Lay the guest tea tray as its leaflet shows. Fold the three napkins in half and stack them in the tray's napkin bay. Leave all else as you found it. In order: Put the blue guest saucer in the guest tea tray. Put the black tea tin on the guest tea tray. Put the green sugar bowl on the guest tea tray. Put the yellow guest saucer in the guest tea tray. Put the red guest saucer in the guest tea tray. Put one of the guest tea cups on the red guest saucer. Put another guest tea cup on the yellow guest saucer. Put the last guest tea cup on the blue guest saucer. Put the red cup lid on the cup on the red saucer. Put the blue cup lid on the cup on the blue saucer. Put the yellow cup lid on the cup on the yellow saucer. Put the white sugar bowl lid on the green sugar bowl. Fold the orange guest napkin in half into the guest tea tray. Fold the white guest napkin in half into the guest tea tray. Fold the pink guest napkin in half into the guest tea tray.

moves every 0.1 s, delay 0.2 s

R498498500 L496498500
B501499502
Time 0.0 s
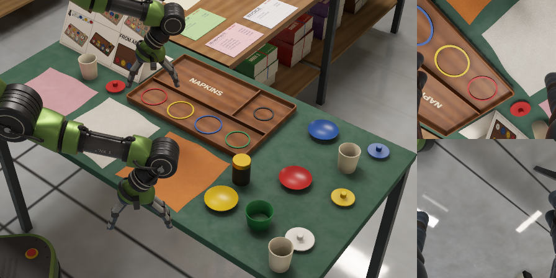C543 R456816511500600500599500511126t500425646i512574647m488574647e392731518 L456805642500600500401500489126t500575645i512426647m488426647e395710638

B505495506
B510489511
L497498499 B516483518
B521477524
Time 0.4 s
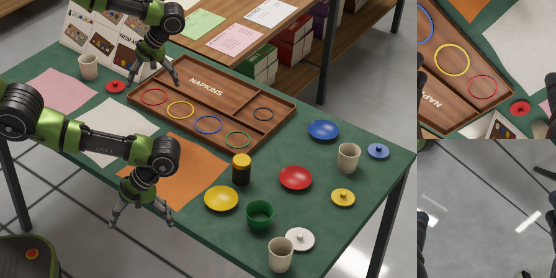C543 R458815511500600500599500512126t500425646i512574647m488574647e393731518 L456805643500600500401500488126t500575645i512426647m488426647e396709638

B526472529
B531468534
R499500499 B536464540
B540460544
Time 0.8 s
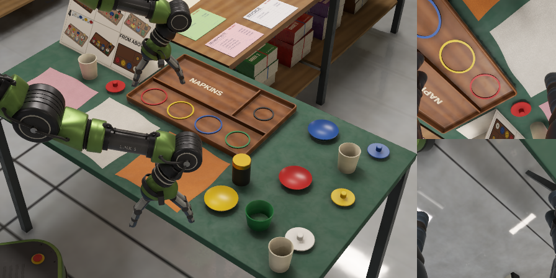C543 R473816514500600500598500519126t500425646i512574647m488574647e406730516 L461805646500600500402500481126t500575645i512426647m488426647e401709637

B543456548
B546454551
B549451554
B551449556
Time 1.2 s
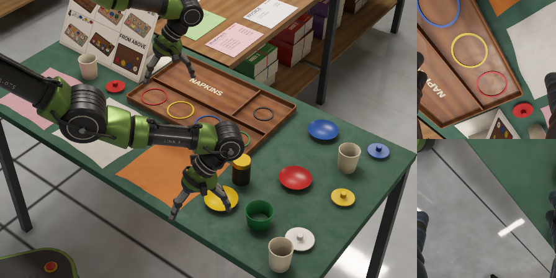C543 R498816523500600500595500531126t500425646i512574647m488574647e431730516 L469805651500600500405500469126t500575645i512426647m488426647e410709635

B553447558
B554447559
B554447559
B553447559
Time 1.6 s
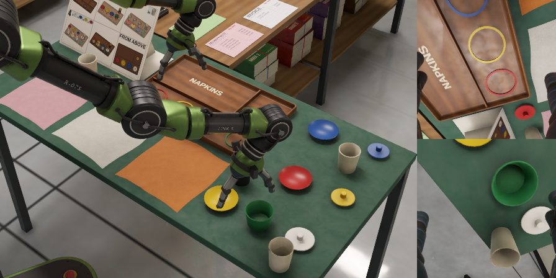C543 R528816537500600500589500546126t500425646i512574647m488574647e462730520 L479805660500600500411500454126t500575645i512426647m488426647e423709634

B552448558
B551449557
B549451554
B547453552
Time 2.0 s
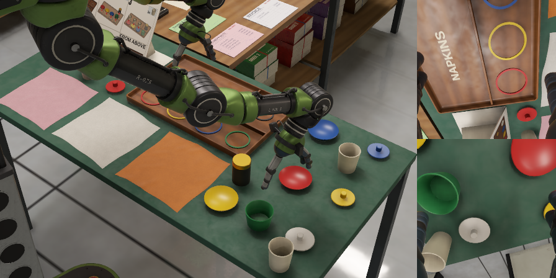C543 R556816558500600500579500561126t500425646i512574647m488574647e494730529 L487805670500600500420500439126t500575645i512426647m488426647e436709636

B544457548
B540460544
B535464539
B530468535
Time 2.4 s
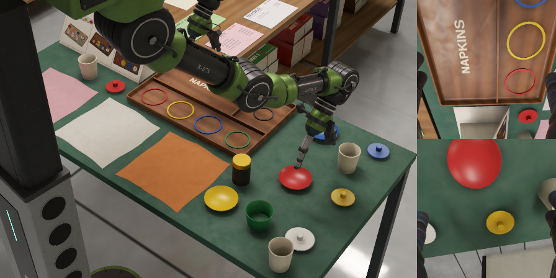C543 R577816579499600500570500572126t500425646i512574647m488574647e520730543 L492805680500600500430500428126t500575645i512426647m488426647e447709639

B526473530
B521477524
B516483518
B511489512
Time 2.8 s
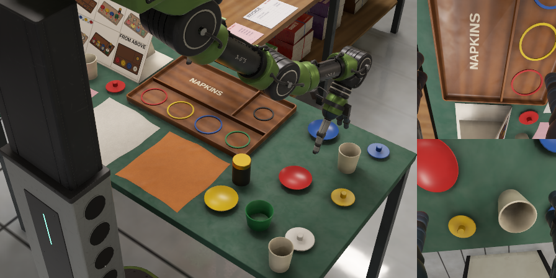C543 R589816595500600500563500578126t500425646i512574647m488574647e537731553 L495805688500600500437500422126t500575645i512426647m488426647e454709642

B505494506
R496497499
hold
hold
